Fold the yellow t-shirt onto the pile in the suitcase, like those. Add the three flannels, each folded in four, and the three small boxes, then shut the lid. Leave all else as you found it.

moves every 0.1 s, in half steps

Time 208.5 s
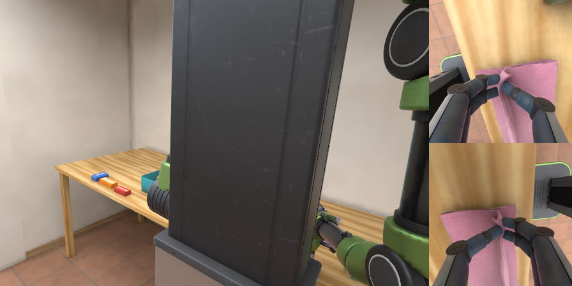C513 R589650434498600497444496418000t500495640i512510644m488509644e586573337 L542650466497600498577503564000t500509643i512491644m488492644e478570390

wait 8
R498500497 L498500497
R497502495t500518490i500483492m500483492 L498502497t500478487i500517492m500515493
R496504493t500515493i500485494m500486494 L495504496t500482491i500513495m500511496
R496504493t500514493i500486494m500487494 L494504494t500484492i500511496m500510496
R496504493t500508497i500490496m500491496 L493504492t500489495i500507498m500506498
R495506491t500496502i500500499m500501500 L495506491t500501500i500498501m500497501
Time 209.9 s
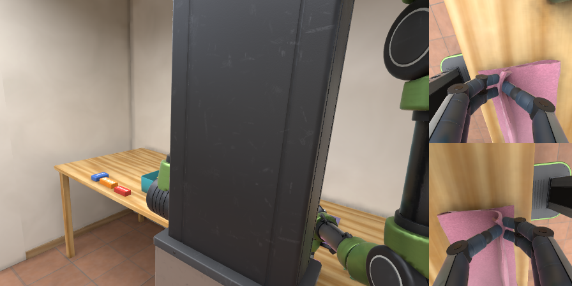C513 R588650433498600497444496418000t500494641i512510645m488509645e586573337 L541650465497600498577503564001t500509643i512491645m488492644e478570390

R495506491t500488505i500506502m500507502 L495506491t500508502i500493502m500491503
R495506491t500486505i500508502m500509502 L495506491t500509502i500492502m500491503
R495504491t500487503i500509502m500510502 L495504491t500511502i500490501m500490502
R495504491t500494501i500505501m500505501 L495504491t500505500i500495500m500495500
R493502492t500495500i500505500m500505500 L495502491t500505500i500494500m500494500
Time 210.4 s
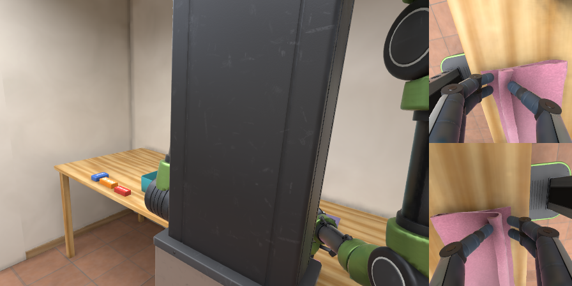C513 R588652431498600497444496418023t500479646i512519647m488520647e586572336 L540652464497600498577503564023t500521646i512481647m488481647e477569389

R493502492 L495502491
R492502491t500495500i500505500m500505500 L494502490t500505500i500495500m500495500
R493502488t500497500m500503500 L494502490t500504500
R492502486t500496500i500505500m500504500 L492502486t500504500i500496500m500496500
R490502483 L488502484
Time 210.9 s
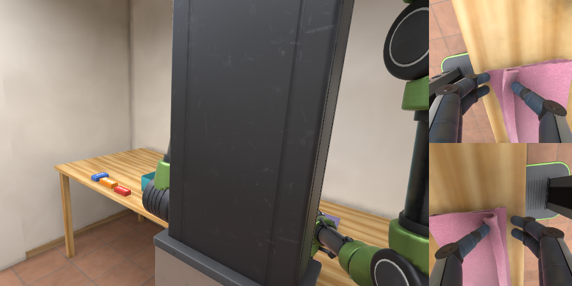C513 R586652430498600497444496418034t500473646i512525647m488525647e587572334 L539652462497600498577503564035t500526645i512475647m488475647e476569387

R486502476 L484502477
R481500472 L481500472t500501500
R479500468 L479500468
R476498467 L477498465
R478494466 L479492468
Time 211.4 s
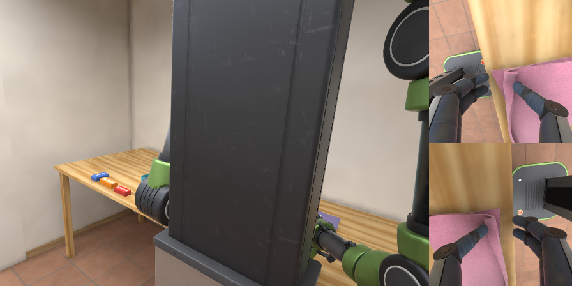C513 R583652425498600497444497418038t500472646i512527647m488527647e588572330 L535652457497600498577503564038t500528645i512473647m488473647e473567383

R482486469 L480486470
R491474477 L489476477
R502462483 L499466482500502500500i500499500m500499500
R523450491502504499500 L516456491500512500500
R543442498505508497500 L530448496500524500500t500501500i500499500m500499500
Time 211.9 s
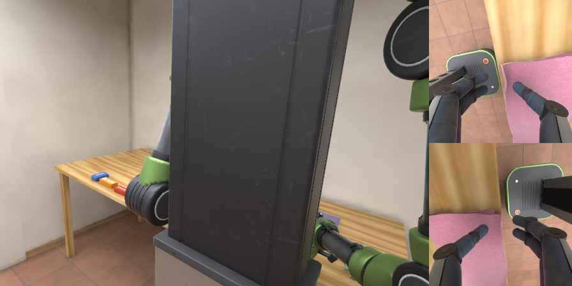C513 R582647420498600497443497418038t500472646i512527647m488527647e590570325 L534648453498600498578503563039t500528645i512473647m488473647e469565380

R566436501507512496500 L546446503502534499500
R581432504509514495500 L557444506501540497500t500502500i500499500m500498500
R592430507509514495500 L565446508501544497500
R595432507509516492500 L570446508501546497500i500498500
R597432508509516492500 L570448508501546497500t500501500
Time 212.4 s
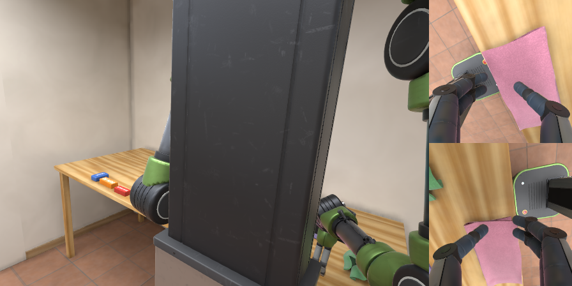C513 R597634421501600503436503423038t500472646i512527647m488527647e585569321 L544637454498600500591502541042t500530645i512471647m488471647e470567386

R597434508509516492500 L569450506501546497500
R597436511508516493500 L568458505500544496500
R598440513508516493500 L566468501499544498500
R596446514509514495500 L563478498499544498500
R594450515509514495500 L560486495499546498500
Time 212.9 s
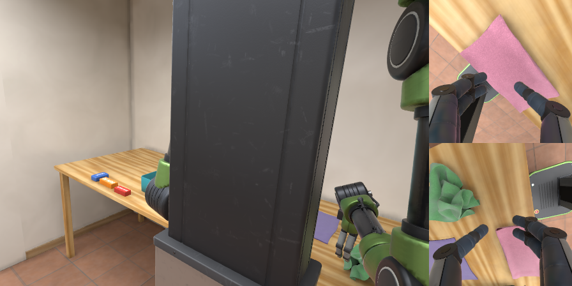C513 R616622424505600508429509431038t500472646i512527647m488527647e579570323 L558629455499600501599500511043t500531645i512470647m488471647e477570394

R594452515507514496500 L559490494499546498500
R592452516507516496500 L558492492500546500500
R590456515507516496500 L555494491500546500500
R585458515507516496500 L553494492500544500500
R575462514507512496500 L547496493499538498500
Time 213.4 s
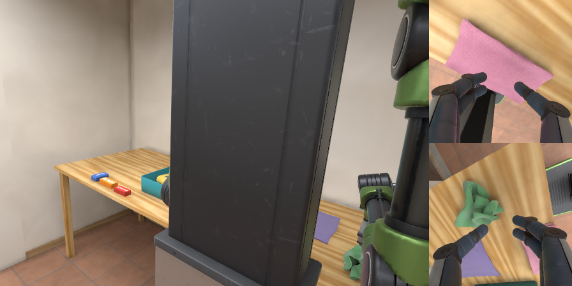C513 R634613427508599513422514439038t500472646i512527647m488527647e577572333 L569628453500600501598501480043t500531645i512470647m488471647e484573402

R564466511505510497500 L540496493499530498500
R543476507 L526498494
L514498496500510500500
L503498498
hold
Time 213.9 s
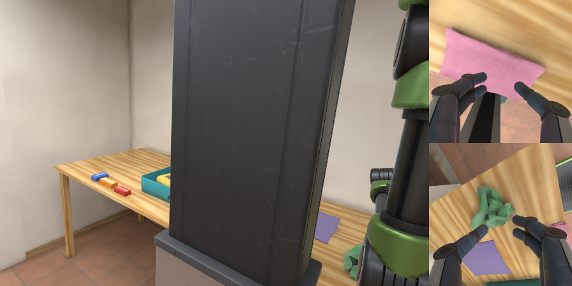C513 R643609429509599514420516443038t500472646i512527647m488527647e579573338 L575628453500600501594500467043t500531645i512470647m488471647e489573406

hold
hold
hold
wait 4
L513508486500504500500
R497500499 L526518473501510502500
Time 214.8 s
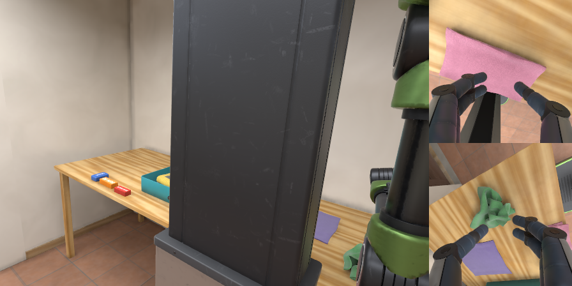C513 R643609429510598514420516443038t500472646i512527647m488527647e579573338 L575628452500600501594500467043t500531645i512470647m488471647e489573406

L543528459500518504500
L551536449501524506500
L557540443504530507500
L560542440504530507500
L555544443503528505500
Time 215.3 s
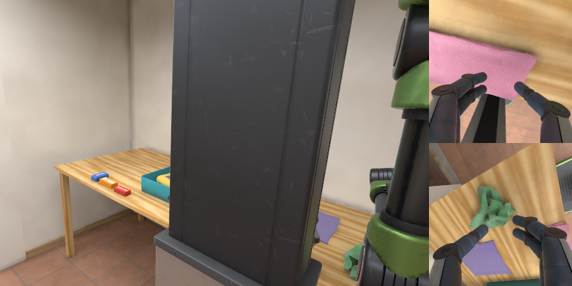C513 R643609429510598514420516443038t500472646i512527647m488527647e579573338 L584635443496600503588505452043t500531645i512470647m488471647e495573410

L549546448502522503500
L539546459501514502500
L529546467
L521540476
L512534481
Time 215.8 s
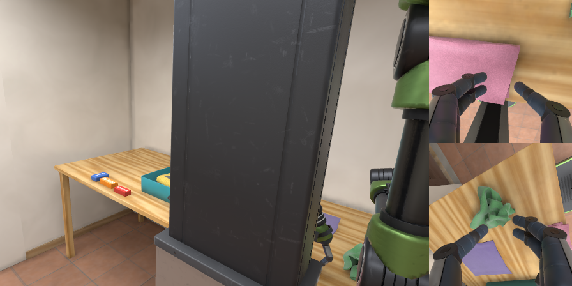C513 R643609429510598514420516443038t500472646i512527647m488527647e579573338 L592644435494600504582508444043t500531645i512470647m488471647e501573413

L507522489
L503512494
hold
hold
hold
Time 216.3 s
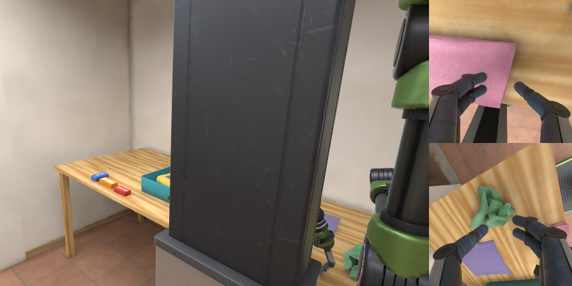C513 R643609429510598514420516443038t500472646i512527647m488527647e579573338 L593647434494600504582507444043t500531645i512470647m488471647e502573413

L497512502
L495524503
L495532503
L496532500
L497526499
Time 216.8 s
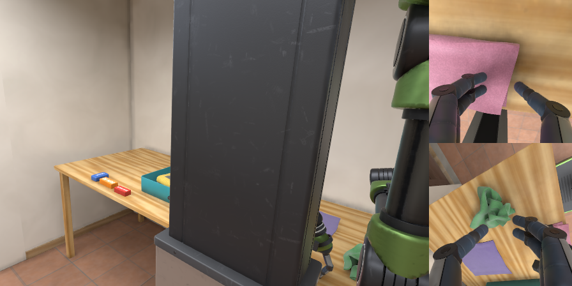C513 R643609429510598514420516443038t500472646i512527647m488527647e579573338 L593652434494600504583507444043t500531645i512470647m488471647e503573413

L497522499
L499518498
L499514498
L499514498
L497514499
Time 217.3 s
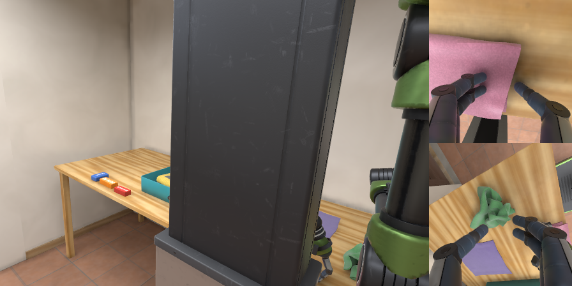C513 R643609429510598514420516443038t500472646i512527647m488527647e579572338 L593655434494600504583507444044t500531645i512470646m488470647e504573414

hold
hold
Li500501500
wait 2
L494510501t500498500m500502500
L490510503t500492498i500506499m500506499
L487510505t500482495i500514497m500514497
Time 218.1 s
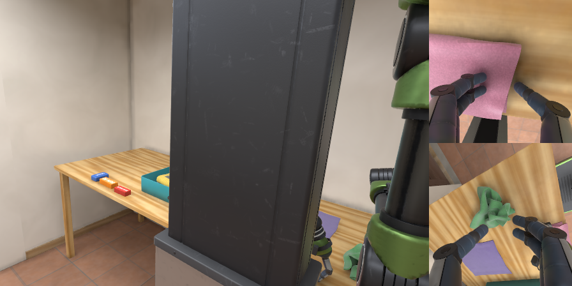C513 R643609428510598514420516443038t500472646i512527647m488527647e579573338 L593655435494600504583507444041t500529645i512471646m488471646e504573414

L487510505t500479493i500516496m500517496
L487508505t500475489i500523493m500523493
R499498498 L489506504t500479491i500521494m500521494
L487504505t500487495i500515496m500515496
L487504505t500492498i500509499m500511498
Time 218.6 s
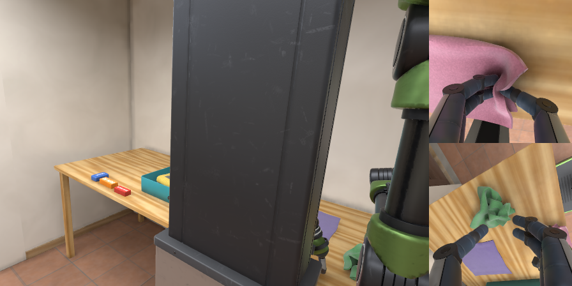C513 R643609429510598514420516443038t500472646i512527647m488527647e579573338 L591656436494600504583507444001t500506638i512489642m488488642e503573413

L487506505t500492498m500510498
L487506505t500491497i500509498m500511497
L486506504t500490497
L486508504t500487495i500511496m500513496
L486508504t500483492i500513494m500515494
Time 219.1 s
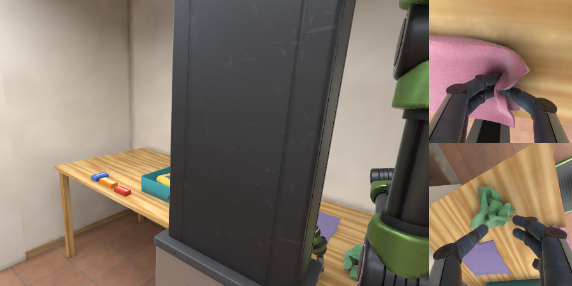C513 R643609428510598514420516443038t500472646i512527647m488527647e579573338 L590655437495600504583507444000t500507640i512491644m488489644e502573413

L488508503t500482490i500515493m500517492
Lt500481490i500516493m500518492
L491506501t500480489i500516492
hold
Li500516492
Lm500519491
L493506500
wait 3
L491498501
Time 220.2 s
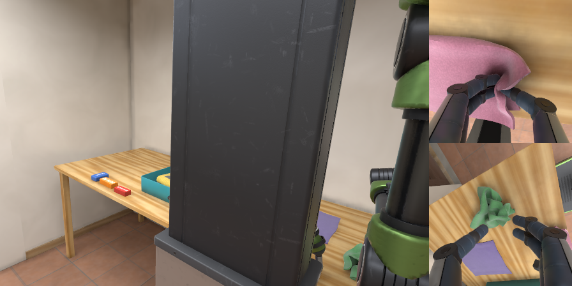C513 R643609429510598514420516443038t500472646i512527647m488527647e579573338 L589655437495600504583507444000t500507640i512491644m488490644e501573413

L489490502
L487480505
L485470506i500517492
L479460512
L471454514
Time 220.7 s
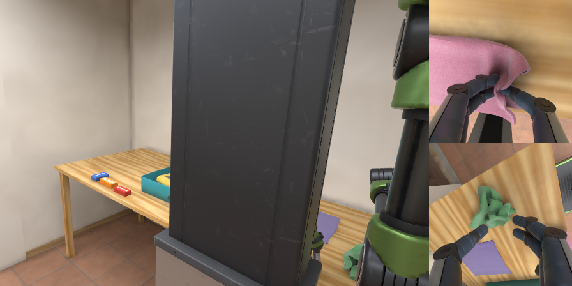C513 R643609429510598514420516443038t500472646i512527647m488527647e579573338 L587651438494600504583507444000t500507640i512491644m488490644e499573412

L465450520
L461448525
L458450527
L458450527
L455452526
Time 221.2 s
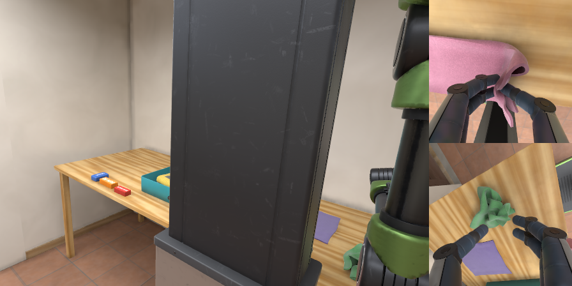C513 R643609429510598514420516443038t500472646i512527647m488527647e579573338 L580642443495600504583507444000t500507641i512491644m488490644e493573409

L454452529
L453456530
L451462531
L451470531
L449480532
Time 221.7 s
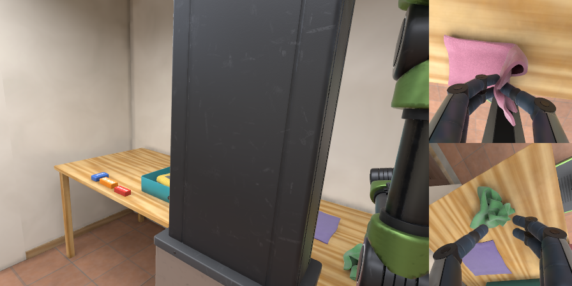C513 R643609429510598514420516443038t500472646i512527647m488527647e579573338 L571633449495600504583507444000t500507641i512491644m488490644e489573407

L449496532
L449510532
L449522532
L449530532
L450536529
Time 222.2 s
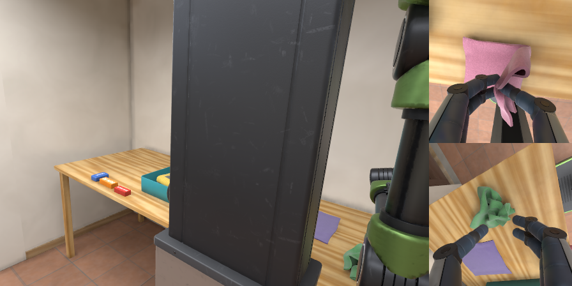C513 R643609429510598514420516443038t500472646i512527647m488527647e579573338 L561635456495600504583507444000t500507641i512491644m488490644e488573404

L453538527
L457538525
L460538526
L463538524
L465536523
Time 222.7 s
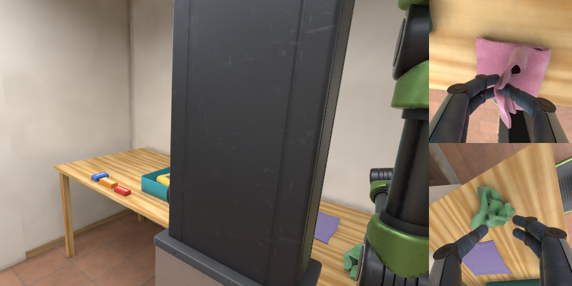C513 R643609429510598514420516443038t500472646i512527647m488527647e579573338 L553643462494600504583507444000t500507641i512491644m488490644e488573403

L469532518
L474526515
L482518508
L489510504
hold
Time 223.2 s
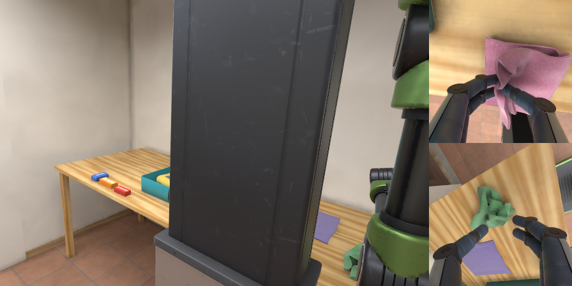C513 R643609429510598514420516443038t500472646i512527647m488527647e579573338 L548648465494600504583507444000t500507641i512491644m488490644e489573403

hold
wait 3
L498500501t500481490i500516493m500518492
L497500502t500483491i500514493m500517493
L495500503t500485493i500512495m500515494
L492500502t500490496i500508497m500511496
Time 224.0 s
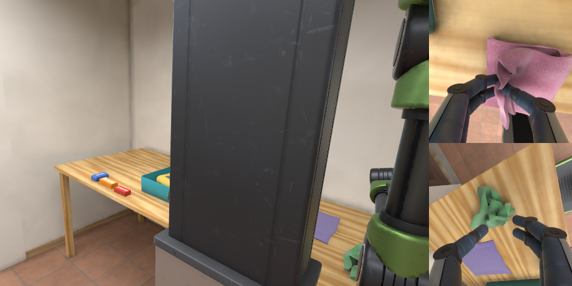C513 R643609429510598514420516443038t500472646i512527647m488527647e579573338 L548648465494600504583507444000t500507641i512491644m488490645e489573403

L492500502t500493498i500506498m500508497
L492500502t500497500i500503499m500505498
L492500502t500506502i500497500m500498500
L492502502t500513503i500491501m500492501
L491502505t500511503i500493501m500494501
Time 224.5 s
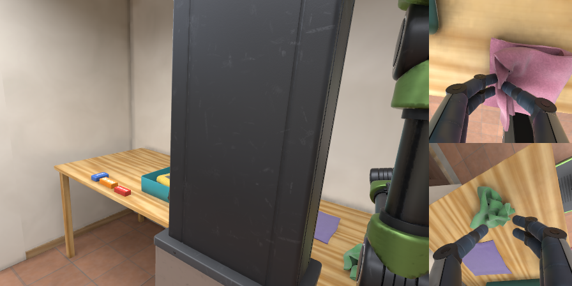C513 R643609429510598514420516443038t500472646i512527647m488527647e579573338 L546648466494600504583507444009t500513644i512487645m488486646e489573403

L491502505t500513502i500490501m500490501
L491500505t500506501i500495501m500495501
L492500502t500507500i500493500m500493500
L490500503t500503500m500496500
L490500503t500505500i500494500m500494500
